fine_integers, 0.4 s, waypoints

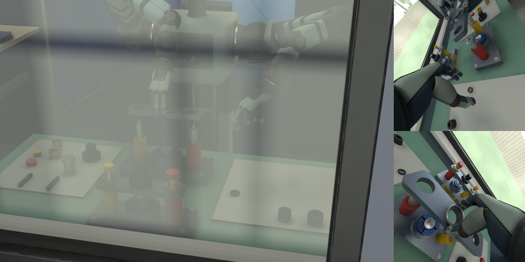R 453 -7 203, -1 0 -100, 100 0 -1, 48, tips 14 8 105, 21 69 105, 6 68 105, -8 36 47. L 452 248 172, 0 0 -100, -59 81 0, 56, tips 12 -5 105, 20 -73 105, 5 -73 105, -9 -34 55. Base. Camera 1944 450 844, -88 -21 -42, -23 97 -1
45288,-741,20338,-22160,-22201,46,4797,1430,796,10473,2052,6855,10531,601,6849,10505,-849,3575,4696,45185,24792,17192,-9678,29853,-12,5599,1230,-471,10465,2001,-7310,10528,493,-7350,10546,-852,-3361,5505,0,0,0

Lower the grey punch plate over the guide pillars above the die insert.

45104,-469,19196,-22145,-22200,34,3337,1603,4002,9684,1885,5144,10228,519,5153,10006,-847,3579,4688,45130,24746,17220,-9675,29846,1,5615,1241,-391,10462,1998,-7299,10527,490,-7369,10549,-850,-3347,5491,-2,-8,0
